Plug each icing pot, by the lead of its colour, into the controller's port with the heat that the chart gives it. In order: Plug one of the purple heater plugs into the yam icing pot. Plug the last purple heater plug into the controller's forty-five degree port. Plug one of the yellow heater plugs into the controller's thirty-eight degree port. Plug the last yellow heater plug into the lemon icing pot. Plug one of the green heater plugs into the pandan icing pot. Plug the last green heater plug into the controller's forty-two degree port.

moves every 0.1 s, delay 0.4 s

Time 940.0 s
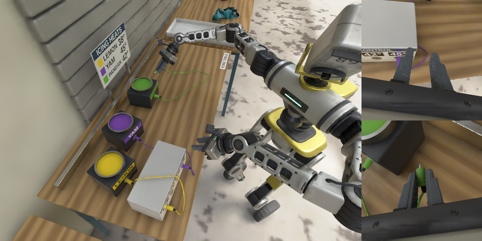C550 R466681492440573466450500586014e570633511 L514665357437566540553500584027e597614284

R515494445499508499500e491499498 L495485494
R515499444499508499500 L495485493
R515500444500508499500 L495485493
R516501444500508499500 L495485494
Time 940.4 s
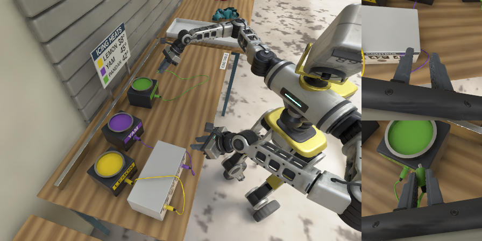C550 R472670471438574474461500592014e573628512 L512660354437566540554500584027e599612284

R515500444500509499500 L495485494
R515500445500509499500 L495485494
R515500445500508499500 L495485493
R515500444499508500500 L495486493
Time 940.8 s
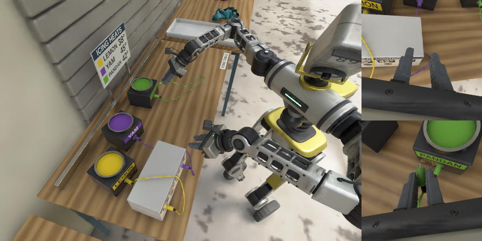C550 R480670443436575483474500596014e563628509 L510653351437567540554500584027e600610284

R515500444499508500500 L495485493
R515500445500508500500e446504445 L495485494
R516500445501508500500e450499437 L495484494
R515499444500509500500 L495485493e501494502
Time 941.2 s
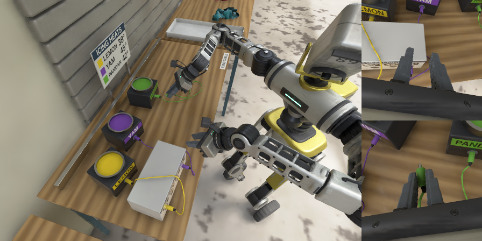C550 R486670422435575490484500599014e542631497 L508647349437567540554500584027e600609284

R516500444500508500500 L495485493
R516500444500508501500e474496427 L495485494
R517501444500508501500e483482427 L496485494e499499501
R517500444500507501500e493469427 L496486494e499496502
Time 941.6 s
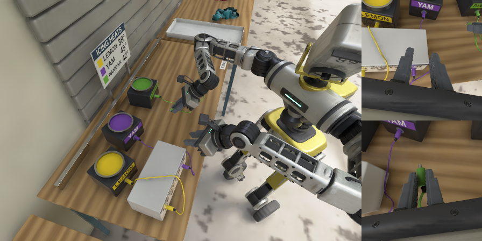C550 R493669398434575498497500600014e521632471 L506640346437567540554500584027e600608284

R516500444500507501500e503464427 L496487494
R516504445500508500500e512466428 L496488495
R516509445499508501500e519476430 L496488495
R515515447499508501500e522496434 L497490496
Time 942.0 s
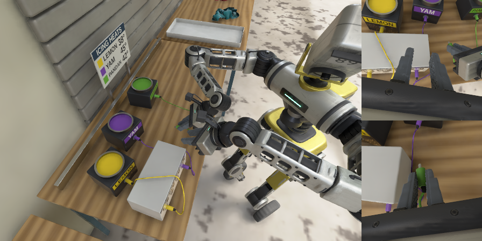C550 R500670374433574507509499600014e514625439 L504634343437567540554500584027e600606285

R515521449499508501500 L498492497
R514528453500507501500 L498494497
R513531457500506502500 L498496498
R510526467499505502500 L498497499
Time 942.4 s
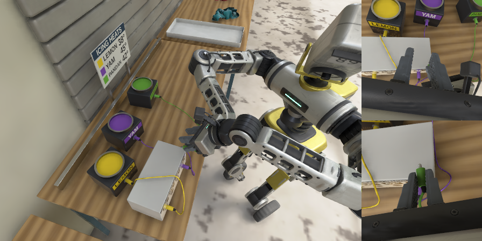C550 R507673351433573516522499598014e521616409 L502629341437567540554500584027e600605286

R507518479499503501500 L499497499
R503510490
hold
hold
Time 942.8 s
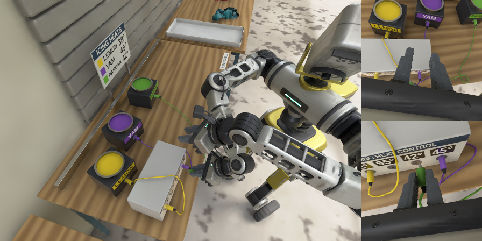C550 R512685333433571523533500595014e533626388 L502627340437567540554500584027e599604286

R500500500
R500501500
R498505501
R494511503
R489520506
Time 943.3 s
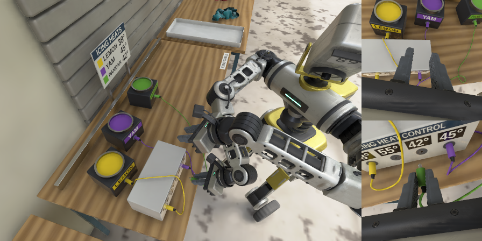C550 R513687331433571523533501594014e536629386 L501627340437566540554500584027e599604286

R485527508501500499500
R485523508
R488514505
R490507504 L500500500
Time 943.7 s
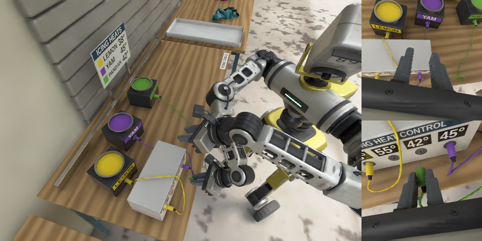C550 R511692332433571523533501594014e535631387 L502627340437566540554500584027e599604286

R491504504
R493502502
hold
hold
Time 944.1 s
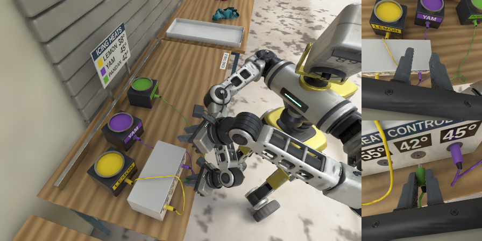C550 R505699334434571524533499594014e533635389 L501627340437566540554500584027e599604286

hold
R500499501
R498499501499500500500
R496499502
R495499502
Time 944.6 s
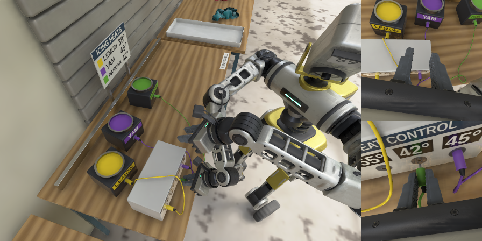C550 R503700335434571524533499594014e533635389 L501627340437566540554500584027e599604286

R495500502
R494500502
R493500503
R492500503
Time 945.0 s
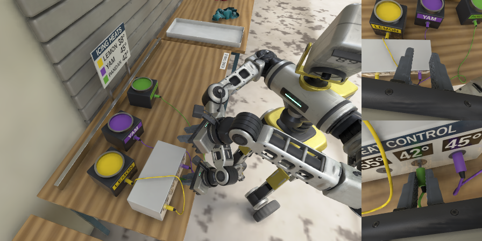C550 R502699335434572523533500594014e532635390 L501627340437566540554500584027e599604286

R491501503
R490501504
R489501504
R489501505
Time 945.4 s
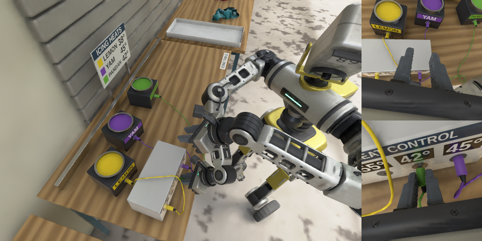C550 R501699336435572523533500594014e531635391 L502626340437566540554500584027e599604286

R488501505
R499501500500500500500
R499501500500501501500
hold
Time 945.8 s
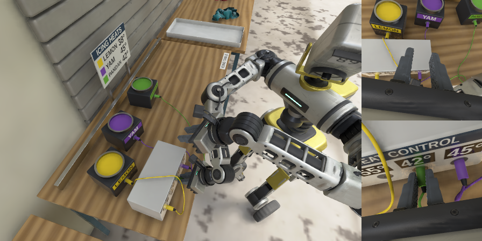C550 R500699336435573522533500595014e531635391 L502626340437566540554500584027e599604286

hold
hold
hold
R499501501501500501500
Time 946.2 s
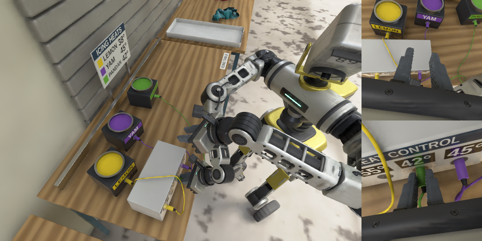C550 R500699336435572523533500594014e531635391 L501627340437566540554500584027e599604286

R500501501
hold
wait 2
R500500501500500500514
R500500501500500500513
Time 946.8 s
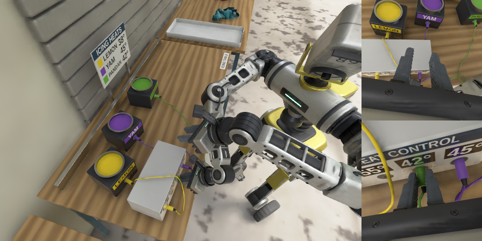C550 R500699336434572523533500594014e531635391 L501627340437566540554500584027e599604286

R500500500
hold
R502497499 L504500497
R504491499 L510500492
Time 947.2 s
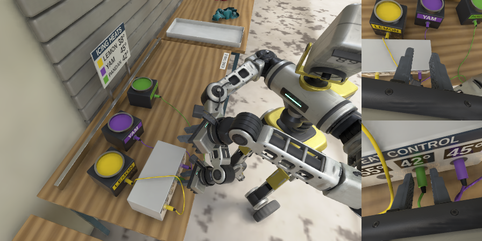C550 R500699336434572523533500594027e531635391 L501627340437567540554500584027e599604286

R507480499 L522499483
R511469501 L535500474
R514460505 L543500467
R516455511 L547499465
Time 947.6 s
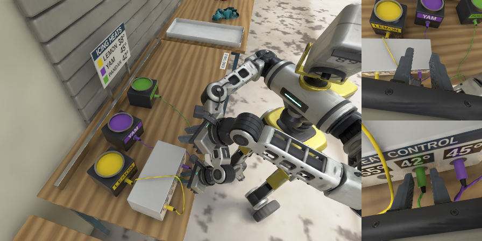C550 R500698336434572523533500594027e531634391 L503627338437567540554500584027e601604285

R516454515e495465513 L547499465
R516455517e501454512 L546500466
R516456517e508447511 L539500471
R516458516e513448511 L527500480
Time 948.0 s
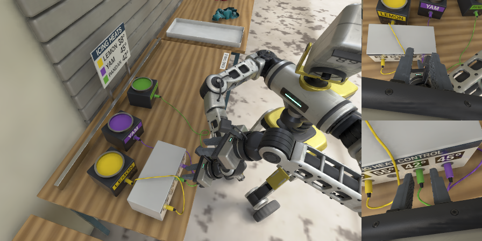C550 R506681338434572523533500594027e529624394 L521627325437566540553500585027e619608274

R513466514e513459510 L515500489
R508478510e508476507
R504488505
hold
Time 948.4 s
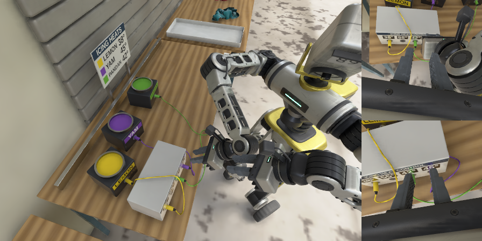C550 R513662345434571522533501595027e531603400 L537627314437566540553500585027e637613269

hold
L500500499
hold
hold
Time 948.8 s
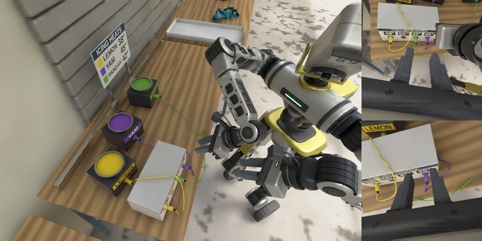C550 R515656348434572523533500594027e533596402 L539627313437566540554500584027e638613269

hold
hold
hold
hold
hold
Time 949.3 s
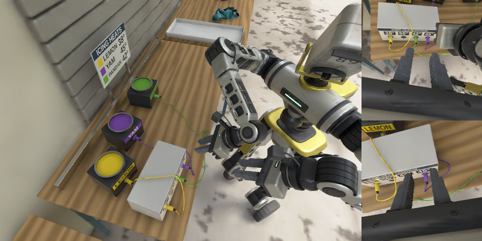C550 R515656348434572523533500594027e533596402 L539627312437567540554500584027e638613269

hold
hold
hold
hold
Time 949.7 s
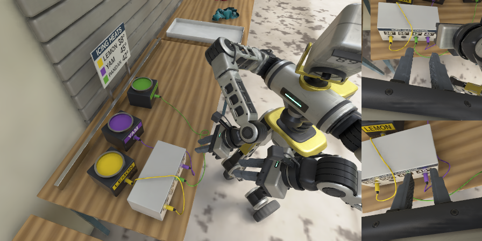C550 R515656348434572523533500594027e533596402 L539627312437566540554500584027e638613269

hold
hold
hold
hold
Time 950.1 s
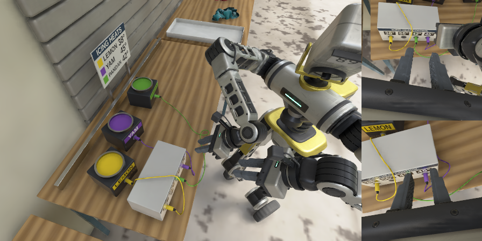C550 R515656348434572523533500594027e533596402 L539627312437566540554500584027e638613269

done
